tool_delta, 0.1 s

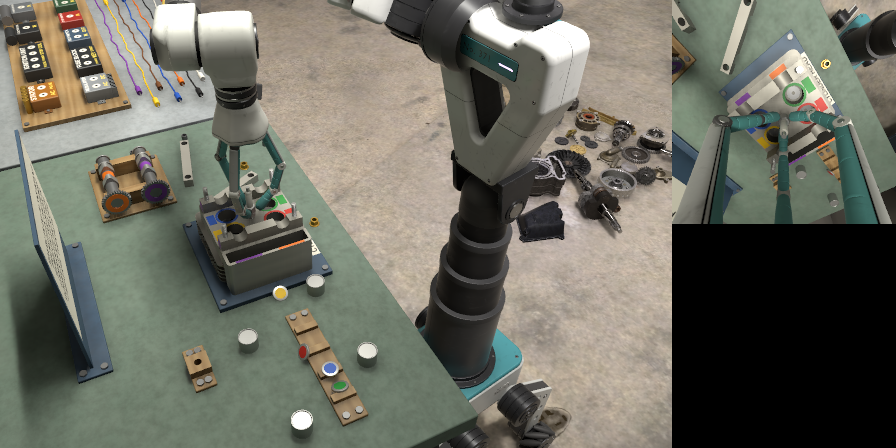R -141 673 780, 0 100 0, 76 0 -65, 17, tips 0 -14 199, 13 8 199, -13 6 200. Camera 777, 0 68 74, 100 0 0

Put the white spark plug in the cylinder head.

R500500500500500425504t500498500i502500500m500501499
